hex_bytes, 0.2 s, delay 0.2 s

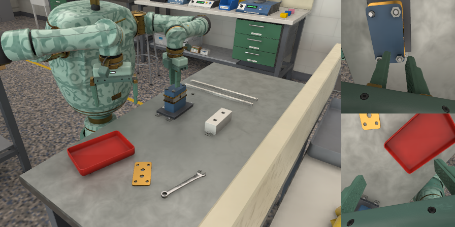R -173 415 772, 0 100 -1, -99 0 -16, 110. L 17 480 1051, 0 100 1, 59 1 -81, 25. Base. Camera 629, 0 51 86, 100 0 0

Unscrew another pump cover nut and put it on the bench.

8008008008008008000007FB80389281080483FC53800800800
